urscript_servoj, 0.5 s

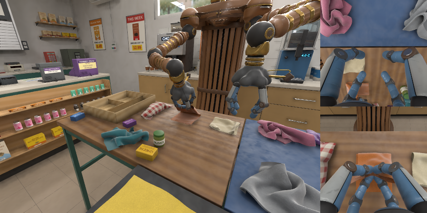R joints 16 66 -85 70 93 -105 11, 613 0 82, -54 0 -84, 59 71 -38, 6, tips 0 -14 175, 12 -2 173, -1 12 173, -11 1 174. L joints 48 97 -110 94 96 -69 -91, 721 308 158, 0 0 -100, 71 71 0, 70, tips 0 45 178, 45 0 179, 0 -45 179, -45 0 178. Torso joints 386. Base. Camera 1377 333 391, -77 -53 -36, -56 83 -2
servoj([0.2735, 1.1583, -1.4852, 1.2195, 1.6211, -1.8314, 0.2000]) # right
rq_move(247) # right
set_thumb([0.000, -0.014, 0.175]) # right
set_index([0.012, -0.002, 0.173]) # right
set_middle([-0.001, 0.012, 0.173]) # right
set_ring([-0.011, 0.001, 0.174]) # right
servoj([0.8366, 1.6976, -1.9241, 1.6460, 1.6741, -1.2104, -1.5866]) # left
rq_move(163) # left
set_thumb([0.000, 0.045, 0.178]) # left
set_index([0.045, 0.000, 0.179]) # left
set_middle([0.000, -0.045, 0.179]) # left
set_ring([-0.045, 0.000, 0.178]) # left
set_torso([0.386])
set_base([0.000, 0.000, 0.0000])

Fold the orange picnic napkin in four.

servoj([0.0552, 1.1673, -1.4498, 0.7201, 1.6543, -1.8904, -0.0837]) # right
rq_move(255) # right
set_thumb([0.000, -0.008, 0.171]) # right
set_index([0.002, 0.000, 0.168]) # right
set_middle([0.000, 0.001, 0.167]) # right
set_ring([-0.001, 0.000, 0.167]) # right
servoj([0.8370, 1.6978, -1.9238, 1.6471, 1.6744, -1.2104, -1.5861]) # left
